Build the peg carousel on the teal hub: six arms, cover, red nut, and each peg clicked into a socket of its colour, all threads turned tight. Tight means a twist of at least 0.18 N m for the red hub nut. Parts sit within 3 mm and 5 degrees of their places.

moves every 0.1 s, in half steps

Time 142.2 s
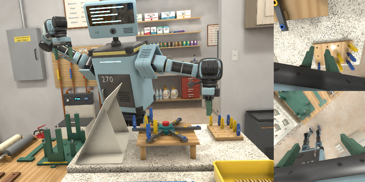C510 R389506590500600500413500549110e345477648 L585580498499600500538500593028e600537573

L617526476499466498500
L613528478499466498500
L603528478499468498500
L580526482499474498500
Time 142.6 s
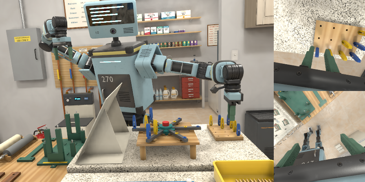C510 R389506590500600501413500549110e345477648 L608585494499600500514500599028e599536571

L554522488498482496500
L530514493
L509504496499498498500
hold
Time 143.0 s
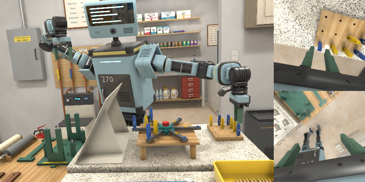C510 R389506590500600501413500549110e345477648 L613588493500600500509500600028e598535569

hold
L503522501500496500500
L505542502500494500500
L504550500e500496500
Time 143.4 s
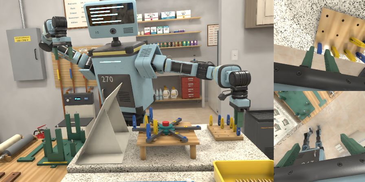C510 R389506590500600501413500549110e345477648 L613594493500600500506500600028e598535569

L502544499499498498472e500496496
L500526500
hold
L500502500
L499498498
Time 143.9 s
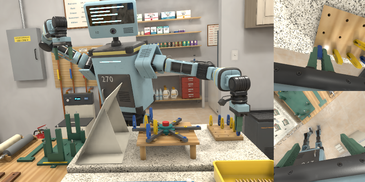C510 R389506591500600501413500549110e345477648 L613598493501600500505500600011e598535568

L496478495500504500500
L484458490500508500500
L450450468498522501500
L419456450499536503500
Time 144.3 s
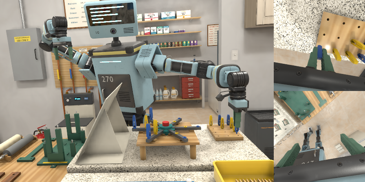C510 R389506591500600500413500549110e345477648 L609592490501600499514500599011e598533567

L403462440500544500500
L398466438500546500500
L398468438500546500500
L398470438500544500500e446432432
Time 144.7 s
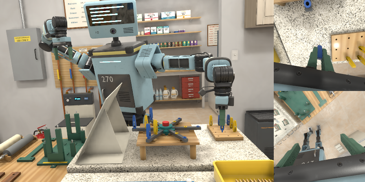C510 R389506590500600501413500549110e345477648 L587584477501600500546500589011e591519553

L398470438500544500500e437442432
L395470437501546502500e428454432
L397468436499546503500
L398470438500546500500
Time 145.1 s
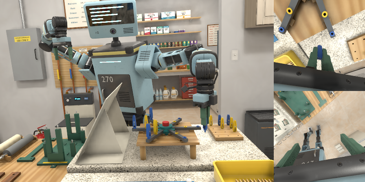C510 R389506590500600501413500549110e345477647 L565578463501600500573499568011e575509538

L401470440500544500500
L406478445498540501500
L428492459498530501500
L453502471500520500500
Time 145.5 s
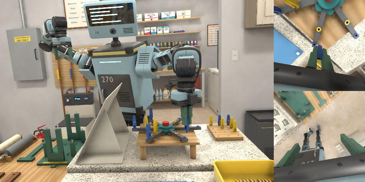C510 R388506590500600501413500549110e345477648 L545573452501600500590499544011e557507527

L480506485500510500500
hold
L500500500
hold
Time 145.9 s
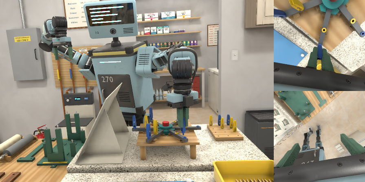C510 R389506590500600501413500549110e345477648 L542574450501600500592499540011e553508526

L500500500
L505502497
L509504496
L505506497498500501500
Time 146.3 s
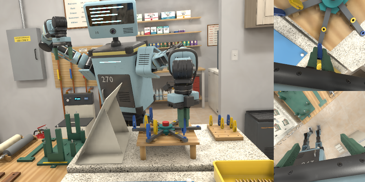C510 R389506590500600501413500549110e345477648 L543574450501600500592499540011e552508525

L502506499
L502510499
L500514500
L500516500
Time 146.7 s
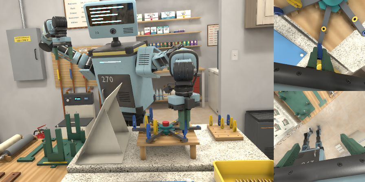C510 R389506590500600501413500549110e345477648 L543576449501600499592500540011e553509526

L500518500
L500522500
L502522499
L502522499
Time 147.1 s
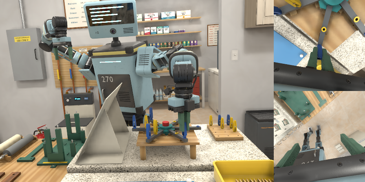C510 R388506591501600500413500549110e345477648 L543579450501600499592500540011e553510525

L502512499
L500502500
L500494500
L500492500
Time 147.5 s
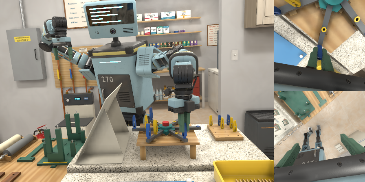C510 R389506590501600501413500549110e345477647 L543579449501600499592499540011e553510525

hold
hold
hold
L500502500
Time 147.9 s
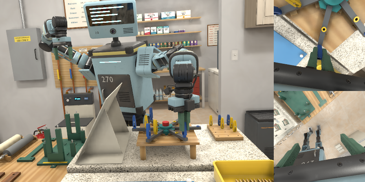C510 R389506590500600500413500549110e345477648 L543578450501600499592500540011e553510525

L500506500500500500514
hold
hold
hold
L500496500
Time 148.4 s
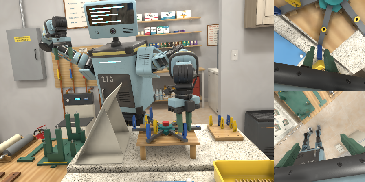C510 R389506590500600501413500549110e345477648 L543578450501600499592500540025e553510525

L500474500
L504450505502498499503
L522444532502488499500
L541454563500476500500
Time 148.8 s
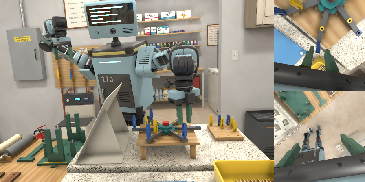C510 R388506590501600501413500549110e345477648 L545570452501600500590499544028e557505528

L556482586500468500500
L563512596500464500500
L566528604502460499500
L565532606503460501500
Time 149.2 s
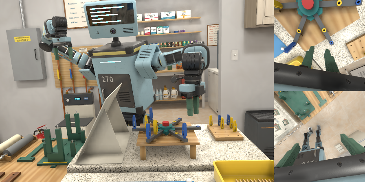C510 R389506590501600501413500549110e345477648 L558570472501600499575500566028e583508545

L563532605503462501500
L563532605502462499500e559640594
L565532604502460499500e540630598
L568534607502458499500e527602600
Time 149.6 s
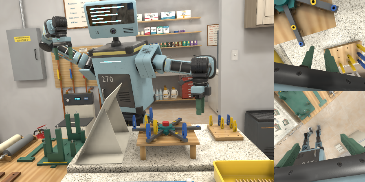C510 R389506590500600500413500549110e345477648 L571576494500600499554501584028e597536566

L569534609504458498500e527562609
L571530608502460499500e530522616
L570528606502460499500e523506620
L566528604502460499500e511514612
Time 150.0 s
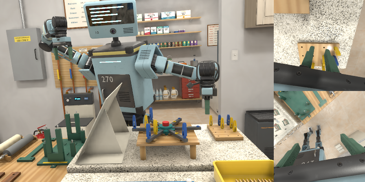C510 R389506590500600500413500549110e345477648 L585583517500600499526501597028e603545591

L552530582502468499500
L535528556502478499500
L519520531
L508506512502496499500
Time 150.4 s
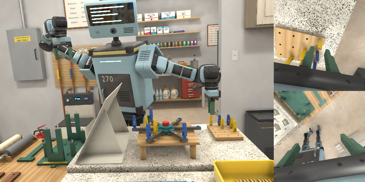C510 R389506590501600501413500549110e345477648 L594588530500600499509501600028e602549606

hold
L500500500
L499502498
L497518499
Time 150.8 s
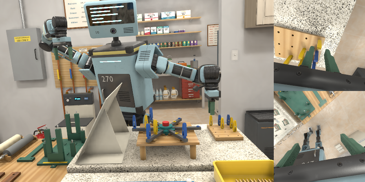C510 R389506590500600501413500549110e345477648 L594589530501600500508500600028e602549606

L493536499
L495546498
L497546499500498500472
L500530500
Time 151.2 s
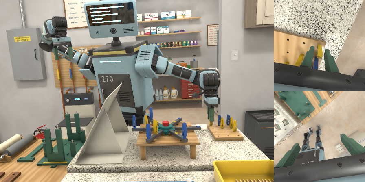C510 R389506590500600501413500549110e345477648 L593598530500600500507500600020e601551607

L500512500
hold
L500500500
L500482500
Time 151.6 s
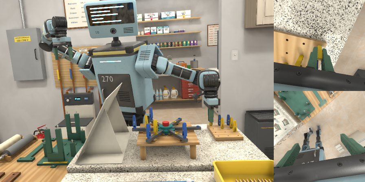C510 R389506590500600501413500549110e345477648 L593598530501600500507500600011e601551607

L500458500
L497428499500504500500
L490406498500508500500
L464410484500520500500
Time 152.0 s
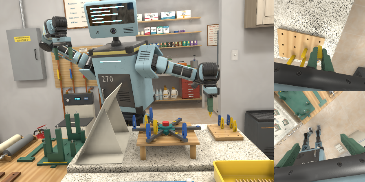C510 R389506591500600501413500549110e345477648 L591582530501600499512501599011e602549604

L431430471500534500500
L408458459500542500500
L397482455500544500500
L392492454500546500500
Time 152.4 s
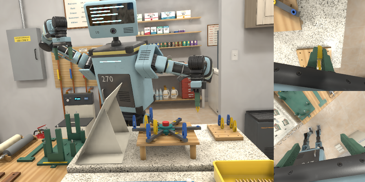C510 R389506590500600501413500549110e345477648 L571574521501600499542500591011e603543590

L392494454500544500500
L391494452501544502500
L392494454501544502500
L392494454499544503500
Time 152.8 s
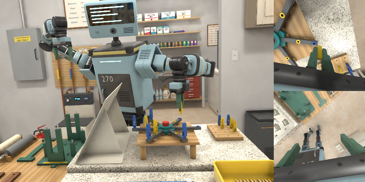C510 R389506590500600501413500549110e345477648 L548573512501600500570499572011e600532570

L391494452498544501500
L396496454498544501500
L401498458499542503500e440440420
L420506467499532503500
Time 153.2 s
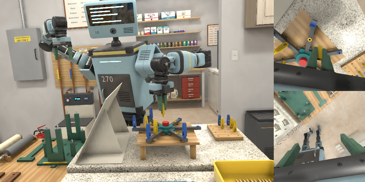C510 R388506590500600501413500549110e345477648 L526572503501600500589499546011e589516551

L445514477501520502500
L473510486499510503500
hold
hold
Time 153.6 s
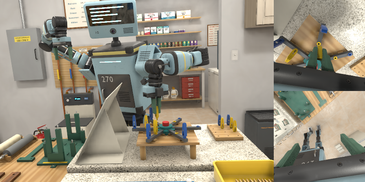C510 R389506590500600501413500549110e345477648 L521574501500600500592500540011e583513545

L500500500
hold
L496502502
L495504503
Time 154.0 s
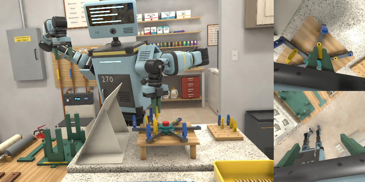C510 R389506590500600501413500549110e345477648 L520575501500600500591500540011e583513545

L495506503
L498508501
L500510500
L500512500500498500500
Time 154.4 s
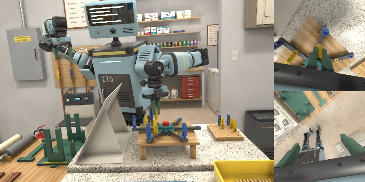C510 R389506590500600501413500549110e345477648 L520576501500600500591500541011e583513545

L500516500
L500518500500500500500
L500522500
L500522500e496494497
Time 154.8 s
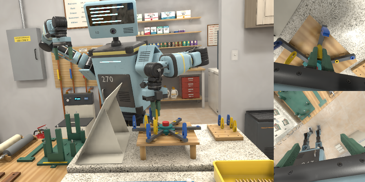C510 R389506591500600500413500549110e345477648 L520579501501600499591500541011e583513545

L500522500
L500514500
L500506500
L500496500
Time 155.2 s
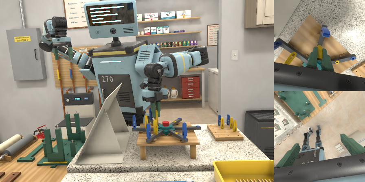C510 R388506590501600501413500549110e345477648 L520579501501600499591500541011e582512544

L500492500
hold
hold
hold
